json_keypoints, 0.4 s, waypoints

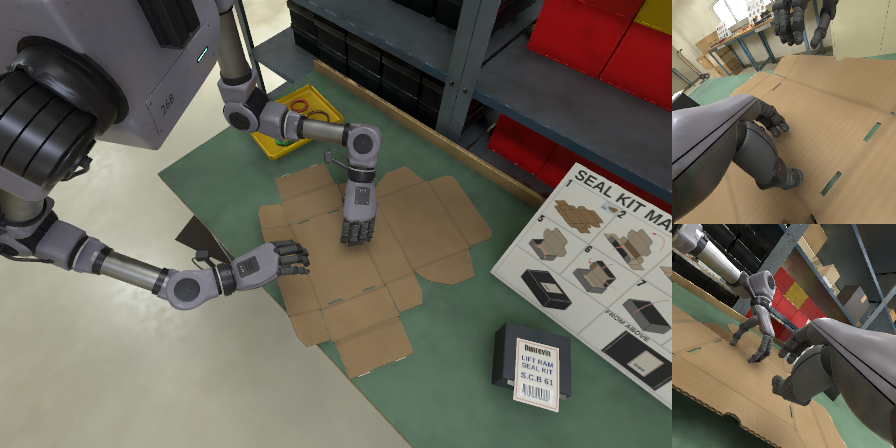R 237 -116 89, 47 39 -79, 61 50 61, 32, tips 17 33 121, 23 79 126, 5 80 125, -14 80 122, -35 80 109. L 321 40 19, -17 -6 -98, -26 97 -2, 60, tips 15 -9 124, 24 -84 125, 5 -85 125, -14 -86 122, -36 -85 110. Base. Camera 475 -432 841, -19 49 -85, 96 26 -6
{"right": {"points": [180.5, -162.8, 183.7, 221.4, -128.6, 73.1, 252.8, -102.5, 104.9], "thumb": [16.6, 32.6, 121.3], "index": [23.4, 79.2, 125.6], "middle": [5.0, 79.5, 125.3], "ring": [-13.7, 79.7, 121.8], "little": [-35.0, 80.0, 109.3]}, "left": {"points": [341.9, 47.3, 136.8, 310.9, 78.5, 18.1, 331.7, 1.1, 19.5], "thumb": [14.7, -9.4, 124.2], "index": [23.9, -84.1, 125.2], "middle": [5.0, -85.0, 124.9], "ring": [-14.2, -85.7, 121.7], "little": [-36.0, -84.9, 109.6]}, "base": [0.0, 0.0, 0.000]}

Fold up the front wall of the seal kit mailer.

{"right": {"points": [179.1, -163.4, 183.8, 215.3, -132.9, 68.1, 257.4, -98.1, 111.5], "thumb": [14.8, 14.5, 124.5], "index": [23.5, 79.1, 125.7], "middle": [5.0, 79.6, 125.3], "ring": [-14.1, 79.5, 121.7]}, "left": {"points": [340.5, 44.6, 126.1, 305.7, 80.8, 9.3, 326.9, -0.4, 8.0], "thumb": [14.8, -9.4, 124.2], "index": [23.4, -84.3, 125.2], "middle": [5.0, -92.2, 127.8], "ring": [-14.1, -88.2, 122.2]}, "base": [0.0, 0.0, -0.001]}
